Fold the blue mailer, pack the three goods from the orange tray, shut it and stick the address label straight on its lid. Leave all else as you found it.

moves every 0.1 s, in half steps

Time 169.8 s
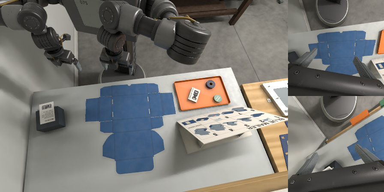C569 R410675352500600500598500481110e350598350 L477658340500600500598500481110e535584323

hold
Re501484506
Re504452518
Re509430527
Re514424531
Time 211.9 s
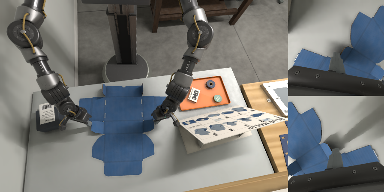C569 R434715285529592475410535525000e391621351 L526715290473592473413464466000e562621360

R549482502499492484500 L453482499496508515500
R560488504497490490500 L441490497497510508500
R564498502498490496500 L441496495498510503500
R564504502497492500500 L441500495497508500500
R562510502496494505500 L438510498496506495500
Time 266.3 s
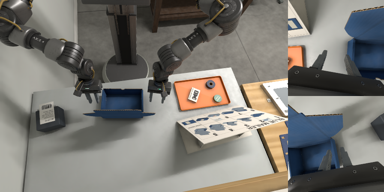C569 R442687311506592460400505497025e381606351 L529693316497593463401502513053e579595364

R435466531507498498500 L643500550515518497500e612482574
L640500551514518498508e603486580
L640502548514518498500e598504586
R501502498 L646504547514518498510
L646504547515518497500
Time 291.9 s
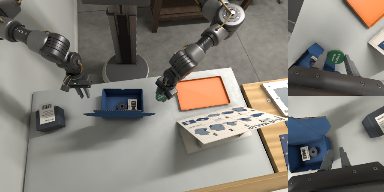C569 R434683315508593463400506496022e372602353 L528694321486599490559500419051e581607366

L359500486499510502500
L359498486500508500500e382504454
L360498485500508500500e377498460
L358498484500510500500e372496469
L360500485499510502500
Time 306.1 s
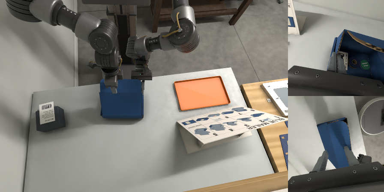C569 R472669324501599490498510599049e419579351 L505695325503561420400499496002e544614355

R497564510
R501566496
R500564480
R497544485497500500500
R495516504494500501500
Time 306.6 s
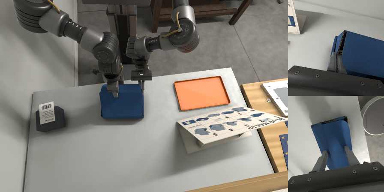C569 R473681323501599488498512599051e419588350 L505696325503561421400500495002e544614355

R495488519493498499500 L496494499499500502514
R499466524492498501500e490468503 L497496500502500501509
R500462520e495464504 L499482517506504505500e506462495
R498480509496498502500 L505458549517510511500e529426495
L527446556529508518504e600408512
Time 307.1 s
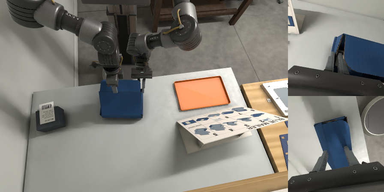C569 R472675326501599483498517599049e418582350 L505692329498565424400496499011e546607354

L560448534537496521500e673422538
R500500500500500500500 L575454492541490522522e698442565
L561466444539496518500e656460566
R503506502497500500504 L534480407537504511523
R506508505491500498500 L506486381534510506500
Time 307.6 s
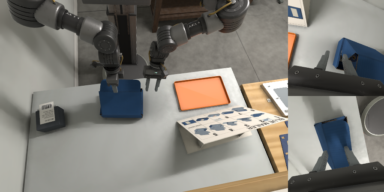C569 R473675327500598482497518598052e417583350 L518682323489584447402483493047e580593365

R510516510486500499500 L484498374530512503523
R515518514484500501500 L465510379526512502500
R519518515484500501500 L445526394523512500514
R519518515483500499500 L422544421518510499500e367530453
R515516514486500499500 L400560443514508498510e353546461
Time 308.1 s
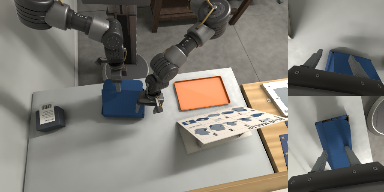C569 R476679330500595470497530595053e422585351 L508686296484594469402483499080e560596357

R507508508491500498500 L392570457511506499500e345558471
L403582468513506500500
R500500500 L440602486516504499500
L473608502514500498500
L492572507
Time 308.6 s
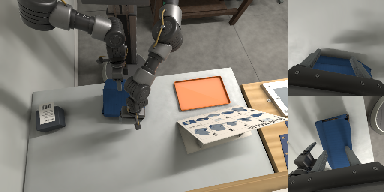C569 R477680331501594466498534594053e424586351 L490708289483597482402483501090e526615354

hold
L500504500500500500500
L502500501500500500500
R500502500500500500505
R500510500500504500500 L506500512500502500500
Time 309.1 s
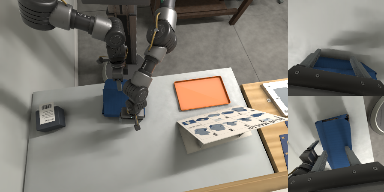C569 R477680331501594466498534594053e424586351 L490711290483597483401483501090e523617355

R499522502500508500508 L509502530500508500500
R500534497500508500500 L511500531500508500500
R501540486500506500496
R500540474
R497538468498500499500
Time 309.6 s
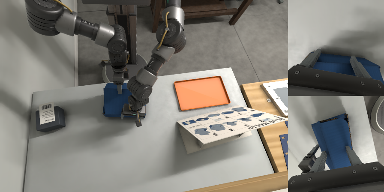C569 R477688329499594467502533594058e425592351 L491711294482597483402483505090e532615354

R497540475497500500504
R499542492497500500511e510528500
R500544500e510526500
R500548500500500500520
R498548496
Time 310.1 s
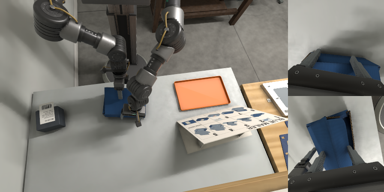C569 R477698326499594466502534594073e427599351 L491711294482597483402483504090e531615354

R499544492
R499532492
R499518494500500500497
hold
R500504497501500498509
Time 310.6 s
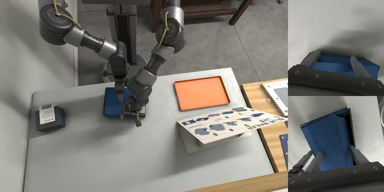C569 R477704325499594465502535594077e427604351 L491711294482597483402483504090e531615354

R500504497
hold
hold
R498498499516498499500
R500494500531496499500 L504498498500502500488
